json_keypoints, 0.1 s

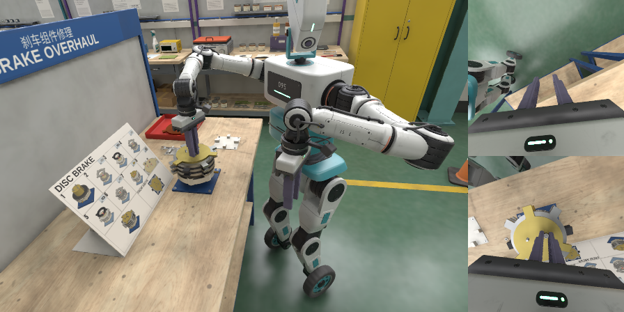R 507 -77 162, 0 0 -100, 89 46 0, 12. L 380 361 189, 0 0 -100, 86 50 0, 36. Base. Camera 766 798 707, -37 -75 -54, -88 47 -6
{"right": {"points": [506.7, -76.7, 281.6, 492.4, -84.2, 161.6, 521.0, -69.3, 161.5]}, "left": {"points": [379.8, 360.7, 308.8, 403.7, 374.8, 188.8, 355.6, 346.8, 188.8]}, "base": [0.0, 0.0, 0.000]}

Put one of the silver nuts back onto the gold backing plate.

{"right": {"points": [506.9, -76.6, 280.7, 496.9, -76.3, 160.7, 516.9, -77.1, 160.7]}, "left": {"points": [380.0, 360.7, 308.6, 403.8, 374.8, 188.6, 355.7, 346.8, 188.6]}}
